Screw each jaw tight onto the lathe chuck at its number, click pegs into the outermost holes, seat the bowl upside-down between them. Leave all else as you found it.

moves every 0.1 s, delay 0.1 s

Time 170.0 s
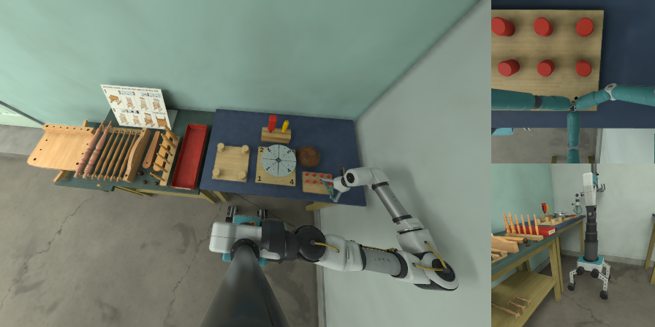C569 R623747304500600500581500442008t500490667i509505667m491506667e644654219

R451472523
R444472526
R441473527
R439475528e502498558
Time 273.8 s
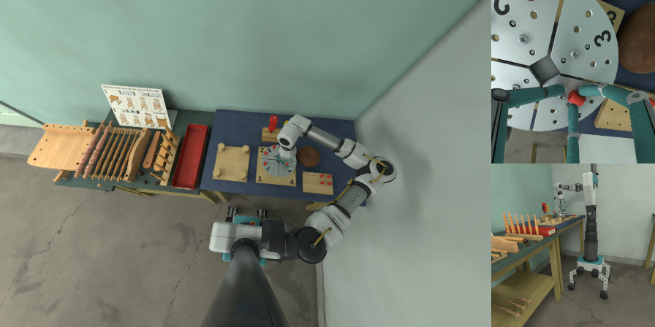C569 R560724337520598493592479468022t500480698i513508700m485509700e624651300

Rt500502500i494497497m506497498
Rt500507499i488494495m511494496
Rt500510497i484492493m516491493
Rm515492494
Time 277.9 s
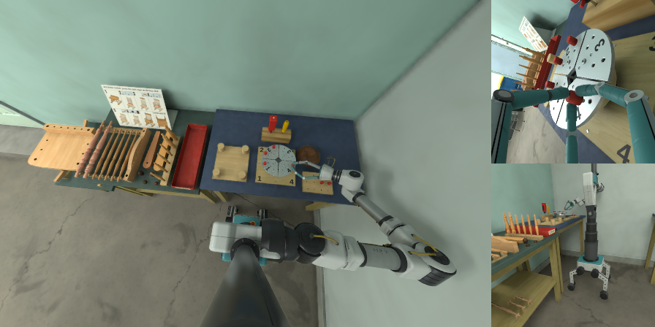C569 R569721334417536542530593479013t500488697i511503698m486505698e645654224

R501502499
hold
hold
hold
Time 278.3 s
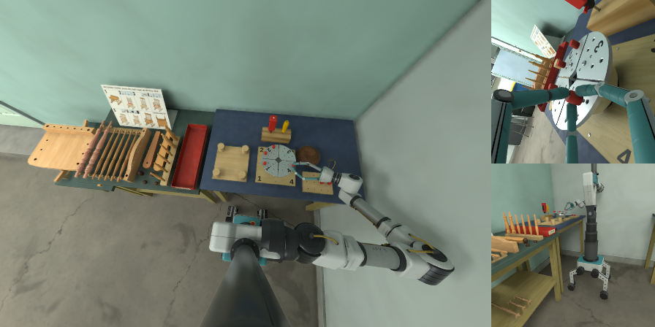C569 R570721334415529544523596482013t500488697i511503698m486505698e645655224

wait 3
R498498499
hold
hold
R498498499
hold
hold
R499500500t500509496i476493490m525491490
R499501501t500516493i468488485m533486484
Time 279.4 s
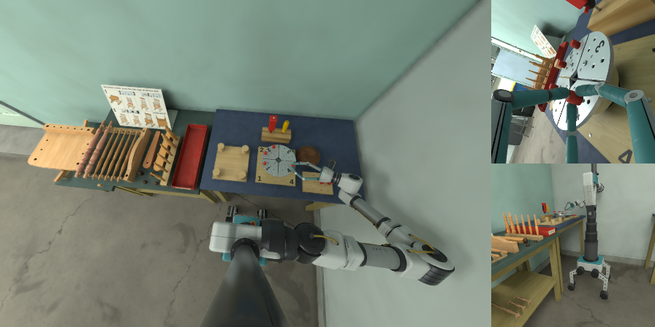C569 R570721334415529544523596482013t500488697i511503698m486505698e645655224

R499503501t500516494i467487484m534486484
R499503500i466487484
R499504499t500514495
R499503499m534485484
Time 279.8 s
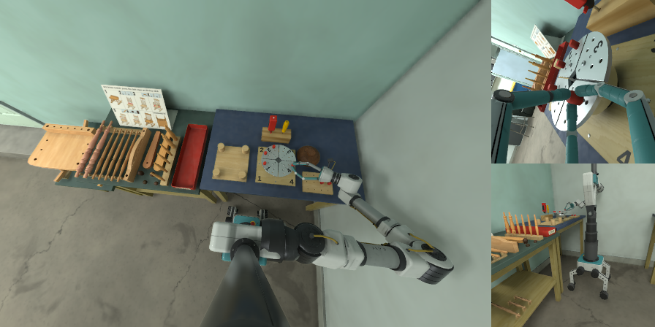C569 R570722335415529544523596482010t500490695i511503698m487505698e645655225

R499504499
R499503499i466488484
R499503499
R499502499500500500500
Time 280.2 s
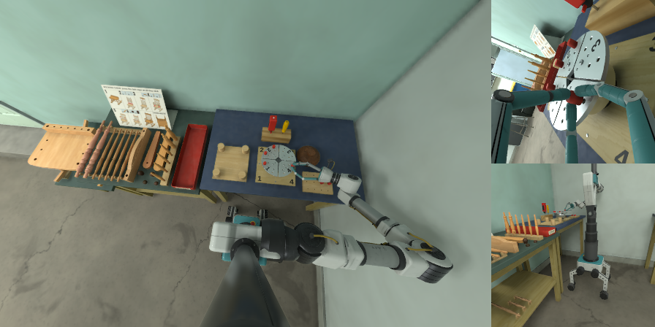C569 R570723335415529544523596482011t500490695i511503698m487504698e645656226

Ri466489484m534487484
hold
hold
R498502499m535488484
R499504499
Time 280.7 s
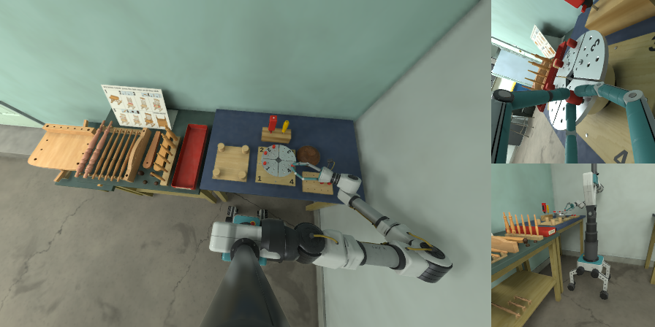C569 R570723335415528544523596482011t500489695i511502698m487504698e645656226

R499505498
R499506498
hold
hold
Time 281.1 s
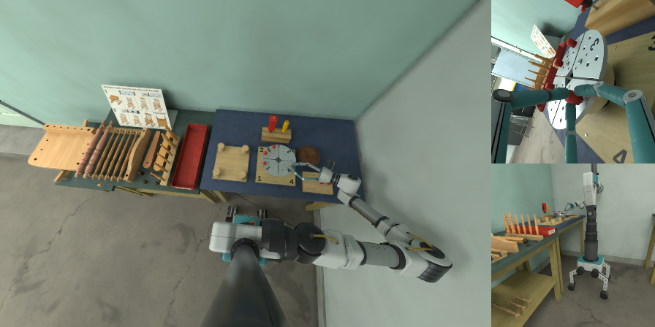C569 R570724335415528544523596483011t500488696i511501697m487503698e645656226

R499504499
hold
hold
R499505499t500526489i455485475m545483474
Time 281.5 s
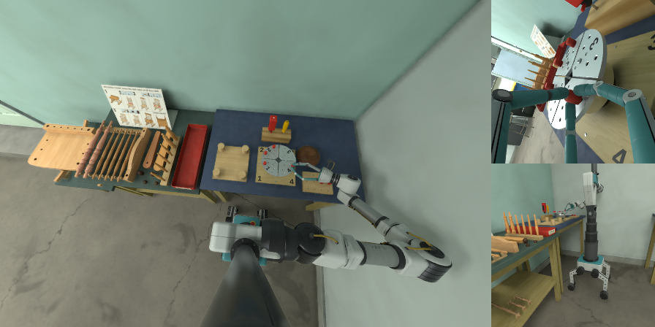C569 R570724335415528544523596483012t500487696i511501697m487503698e645656226

R499506499t500528488i453484472m548482472
R500508498i452483472
R500509498i452484472m548482472
hold
hold
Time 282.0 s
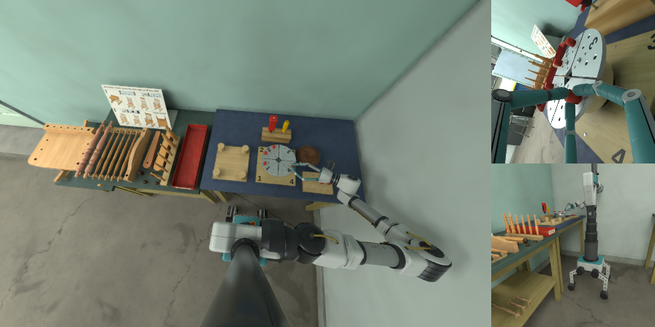C569 R570725335415528544523596483011t500488696i511500697m488502698e645656227

hold
R500500499t500521492i464485481m537485481
R500497499t500507498i486496495m514495495
R500496498t500499500i500501500m500501500
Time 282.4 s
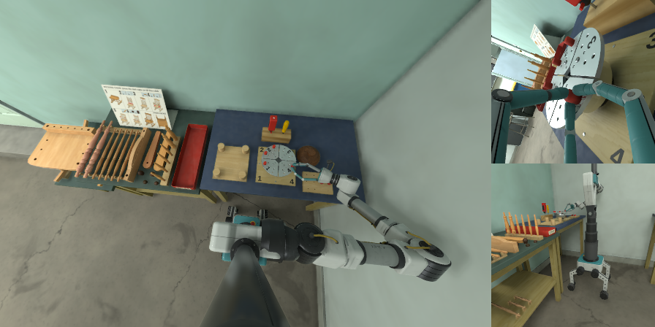C569 R570725334415528544523596483011t500487696i511499697m487502698e645656227

R500496498t500499500i501501500m499501500
R500496498t500498500i501501500m499501500
R501497498t500498500i501501500m499501500
R503496497t500493501i506504500m495504500
